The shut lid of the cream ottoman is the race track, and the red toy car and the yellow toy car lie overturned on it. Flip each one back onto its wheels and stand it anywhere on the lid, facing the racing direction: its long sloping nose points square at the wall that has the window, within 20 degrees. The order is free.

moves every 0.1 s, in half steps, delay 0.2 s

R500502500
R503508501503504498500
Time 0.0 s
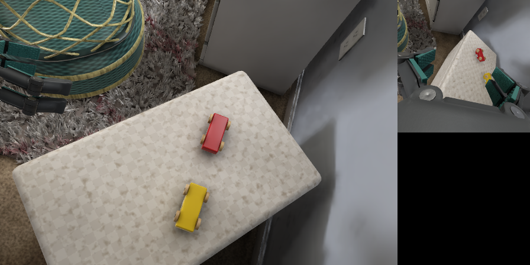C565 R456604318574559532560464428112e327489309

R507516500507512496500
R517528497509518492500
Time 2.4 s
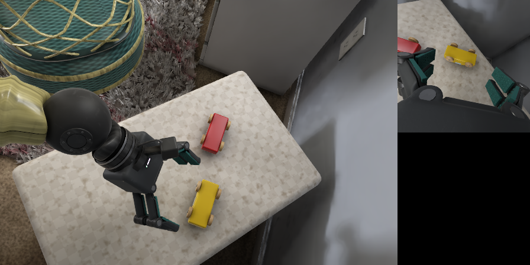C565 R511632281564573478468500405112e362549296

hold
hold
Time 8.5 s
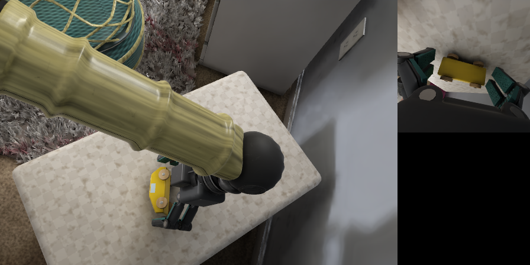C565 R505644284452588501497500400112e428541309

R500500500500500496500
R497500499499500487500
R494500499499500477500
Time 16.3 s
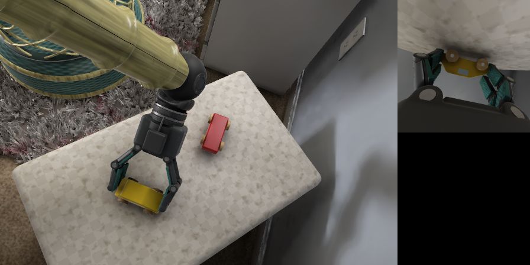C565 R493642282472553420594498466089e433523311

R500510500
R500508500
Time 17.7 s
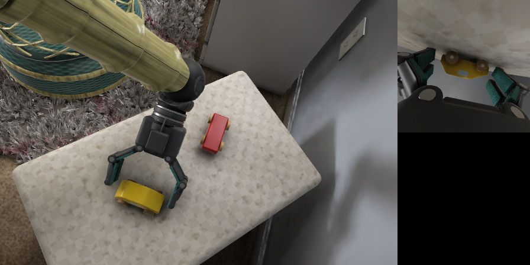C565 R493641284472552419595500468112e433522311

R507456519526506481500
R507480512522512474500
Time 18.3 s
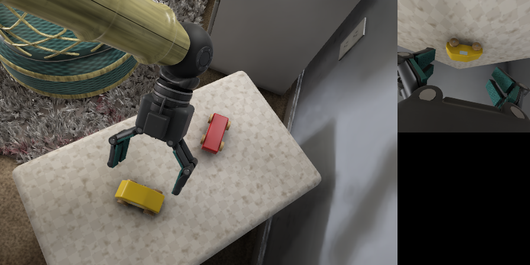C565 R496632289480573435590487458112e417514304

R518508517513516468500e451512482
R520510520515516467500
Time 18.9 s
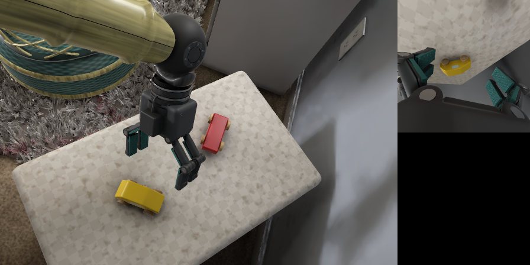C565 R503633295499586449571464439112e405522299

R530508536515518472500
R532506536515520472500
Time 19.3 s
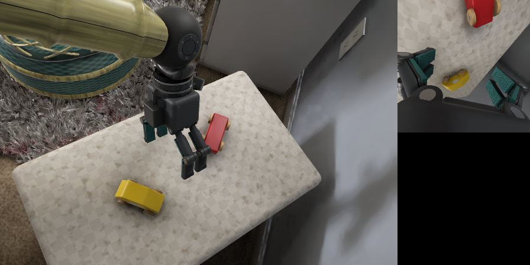C565 R509634302512590457552458426112e400528298

R528504537519520474500
R527502535520522476500
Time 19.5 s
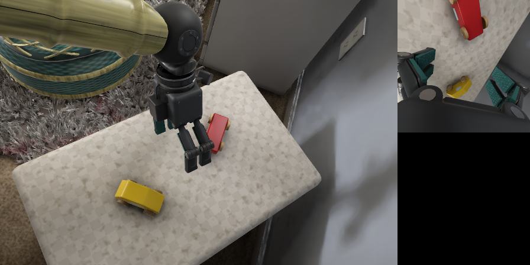C565 R513635306518591462541458419112e398533298

R525502532521522477500
R523500528519522478500
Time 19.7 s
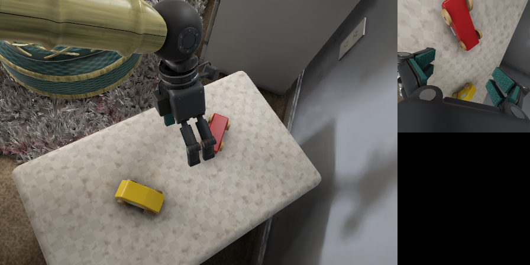C565 R516635311524591467531461413112e397537297

R520500525519522478500
R518500522521522477500
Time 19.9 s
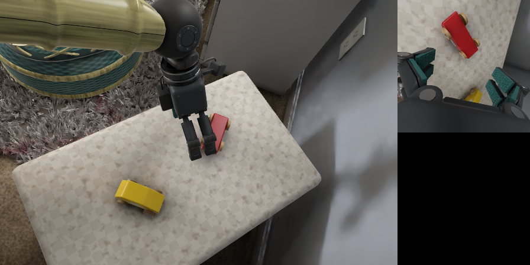C565 R519635314529592472519466408112e395541297

R516500518521524477500
R515500516518524477500e469538500
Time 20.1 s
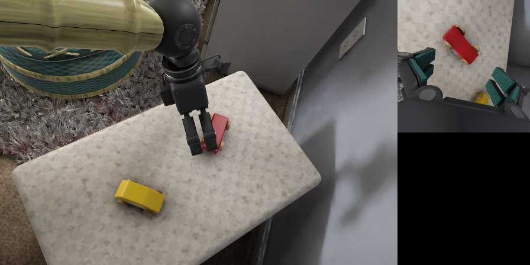C565 R521635317534591476508472404112e392545297

R514500515517524478500
R510502512516524476500
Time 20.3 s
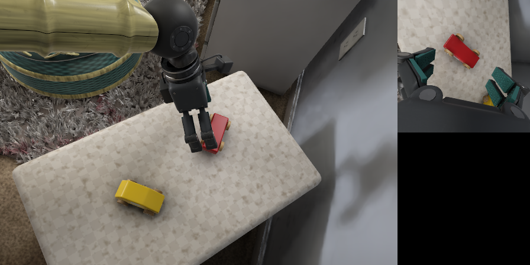C565 R523634319540590480497479402112e389550297

R510500508516524476500
R508502505512522478500
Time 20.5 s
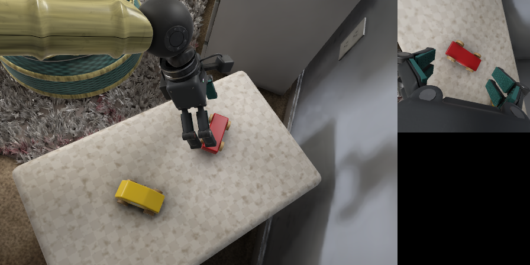C565 R524634320545587481486486402112e386555298

R505504504510518482500
R504504502506512487500
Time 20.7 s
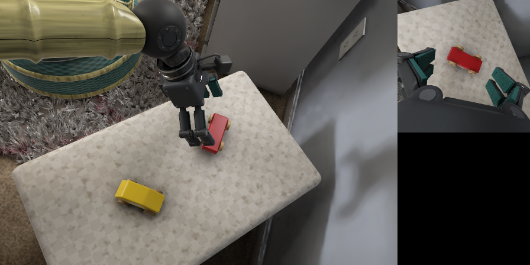C565 R525634321551584482476493403112e383559298

R503502501502508492500
R503502501501504494500
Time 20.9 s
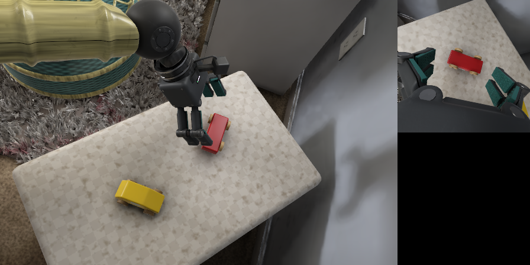C565 R526634321555581481469499405112e381563299

hold
R500504500500500500500
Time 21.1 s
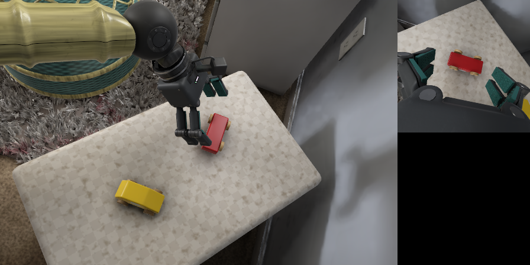C565 R526634321556580480467500405112e381564299

hold
hold
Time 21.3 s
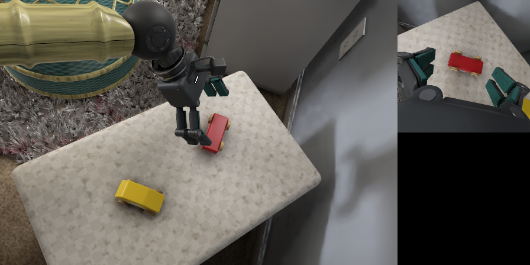C565 R526634321557580480467500406112e381564299

hold
R499512491
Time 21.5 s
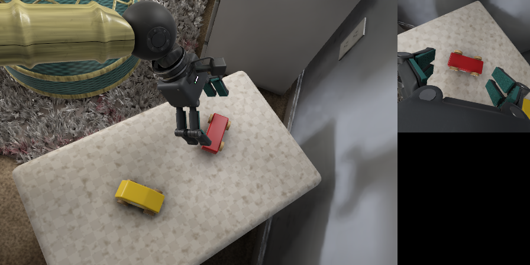C565 R526634321557580480467500406112e381564299

R500524486
R509532485
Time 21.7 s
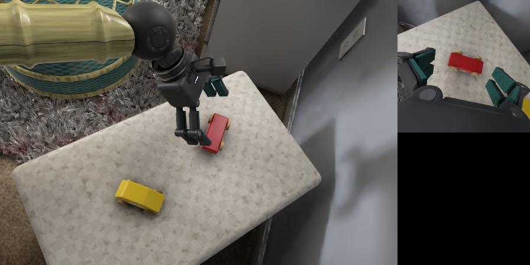C565 R526636320557580480467500406112e381565299

R520534490
R522532493
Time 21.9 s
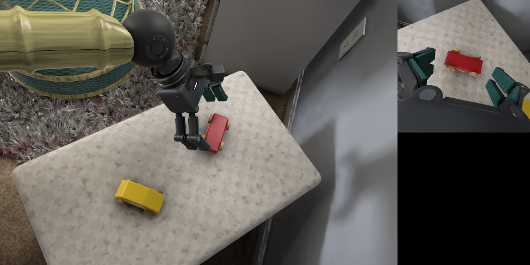C565 R527638319557580480467500406112e381566300

R518528495e515510505
R513520494
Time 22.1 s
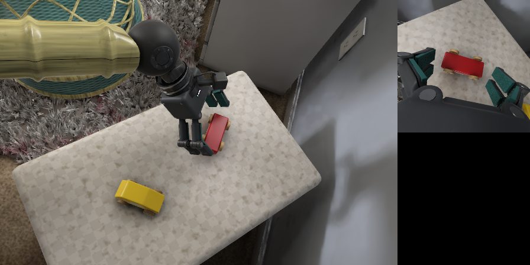C565 R530643318557580480467500405112e384568301

R508514497
hold
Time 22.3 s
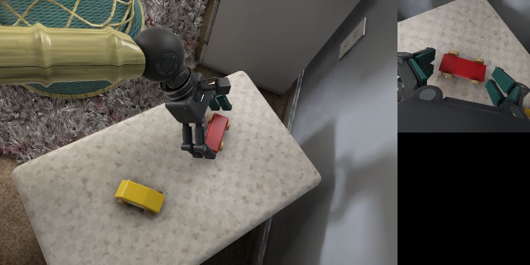C565 R531644318557580480467500406112e385570301

hold
R501500502500500500466
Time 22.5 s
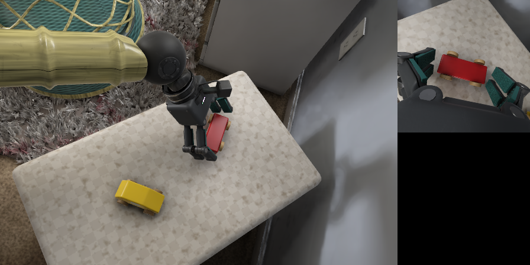C565 R531645317557580480467500406112e385570302

hold
R502502499
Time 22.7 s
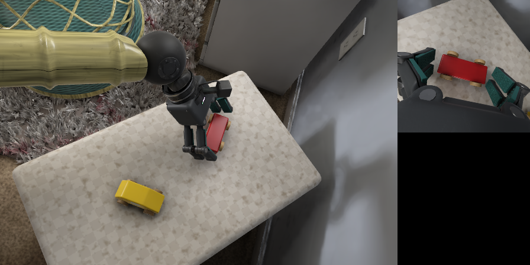C565 R531645317557580480467500406108e385570302

hold
R500502500500500500490
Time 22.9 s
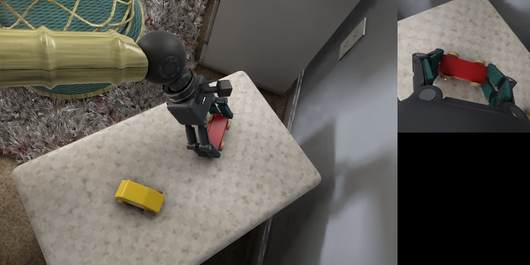C565 R531644317557580480467500406089e385570302

R500498500500498507490
R498490501501494516500
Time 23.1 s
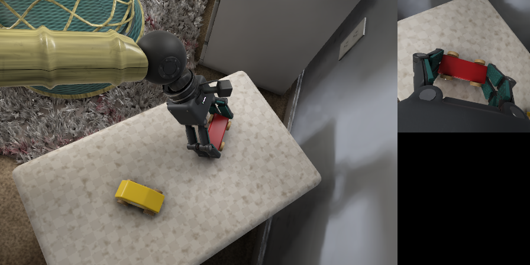C565 R531644317557580480467500406089e385570302

R498486501502492525500
R497484499503490531500
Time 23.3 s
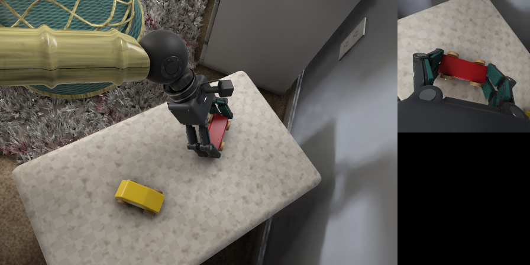C565 R531643317551584482470498405089e388566301

R497486499504490536500
R496488500504490536500
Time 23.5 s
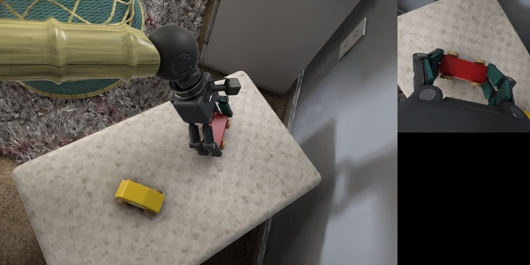C565 R531642317544588484473496404089e393560300

R493490500501490535500
R492490498501490535500e554458506
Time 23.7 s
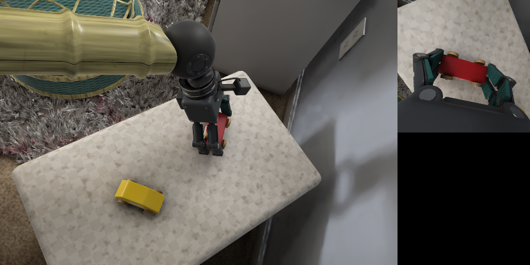C565 R530640317532594487478494403089e399554300

R492492498502492537500
R492496498502492537500
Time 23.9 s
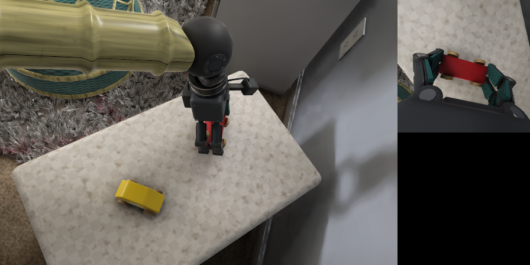C565 R529639317517598489484491402089e405550301

R492498498502490534500
R490500499502490534500
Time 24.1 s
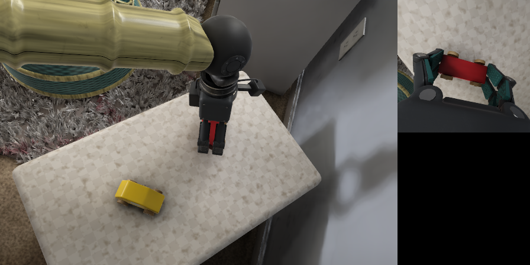C565 R528638317504599490488490401089e411547302

R489502498502490534500
R489504498504490536500
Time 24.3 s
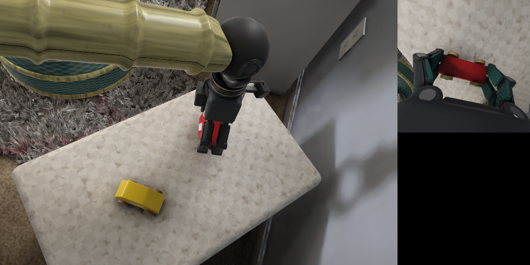C565 R527638317493599491493491401089e417546304

R490506499504490536500
R492508498502490534500
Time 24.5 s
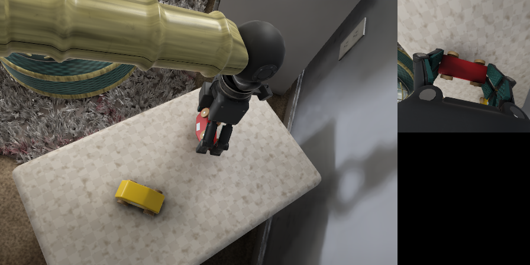C565 R525638317480598492498492400089e423545306

R492512498504490533500
R492514498504490533500
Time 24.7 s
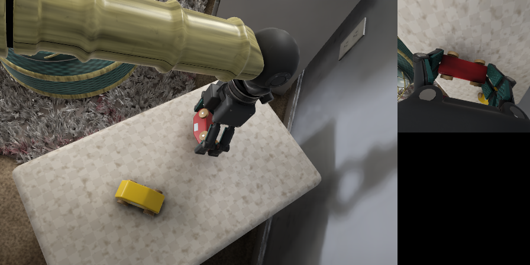C565 R525639316471595492502493400089e429545309

R493514500503490531500
R496516500504490528500
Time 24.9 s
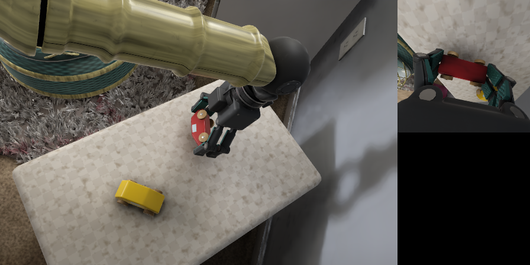C565 R524640316459591493507496400089e435546313

R497516499504492521500
R500514500501494513500
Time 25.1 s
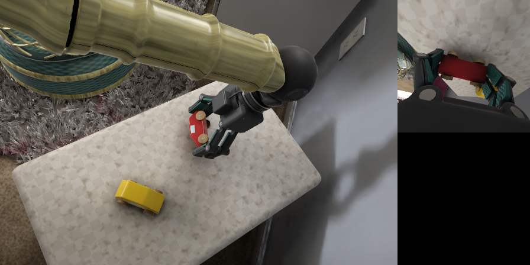C565 R523642316450586493511498401089e441548317

R500512500500496507500
R500510500
